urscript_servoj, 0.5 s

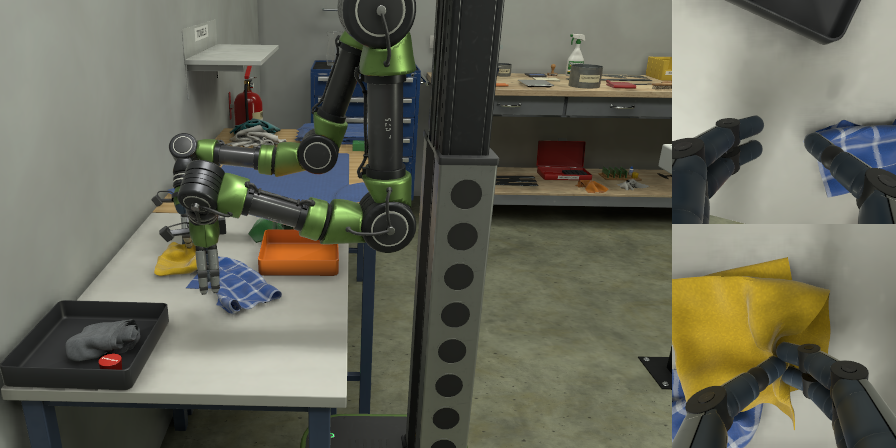R joints 3 11 84 40 -99 86, 526 -172 47, 0 0 -100, 11 -99 0, 0, tips 0 -7 144, 12 3 146, -12 4 146. L joints 5 -11 119 40 -98 109, 402 179 113, -1 0 -100, 25 -97 0, 35, tips 0 26 145, 12 -25 147, -12 -25 146. Torso joints 699. Base. Camera 141 1305 686, 0 -93 -37, -100 -1 1
servoj([0.0467, 0.1902, 1.4651, 0.6982, -1.7362, 1.4998]) # right
rq_move(255) # right
set_thumb([0.000, -0.007, 0.144]) # right
set_index([0.012, 0.003, 0.146]) # right
set_middle([-0.012, 0.004, 0.146]) # right
servoj([0.0870, -0.1859, 2.0747, 0.6956, -1.7109, 1.9070]) # left
rq_move(185) # left
set_thumb([0.000, 0.026, 0.145]) # left
set_index([0.012, -0.025, 0.147]) # left
set_middle([-0.012, -0.025, 0.146]) # left
set_torso([0.699])
set_base([0.000, 0.000, 0.0000])

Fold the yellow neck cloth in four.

servoj([-0.0083, 0.1836, 1.5637, 0.7088, -1.7529, 1.6318]) # right
set_thumb([0.000, 0.012, 0.134]) # right
set_index([0.012, -0.013, 0.138]) # right
set_middle([-0.012, -0.012, 0.138]) # right
rq_move(184) # left
set_index([0.012, -0.026, 0.147]) # left
set_middle([-0.012, -0.026, 0.146]) # left
set_base([0.000, 0.000, -0.0001])
